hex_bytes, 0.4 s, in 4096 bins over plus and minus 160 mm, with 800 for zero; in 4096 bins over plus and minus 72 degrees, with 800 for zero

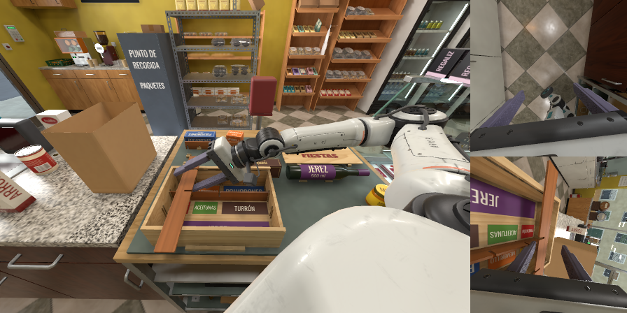R -140 340 323, -87 50 0, -50 -87 0, 67. L -451 381 -272, 0 100 0, -18 0 98, 128. Base. Head -40 38. Camera 474, 0 62 79, 100 0 0

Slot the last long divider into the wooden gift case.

7FE7F88F97FC8027FDC95800800800800800800000800800800800800
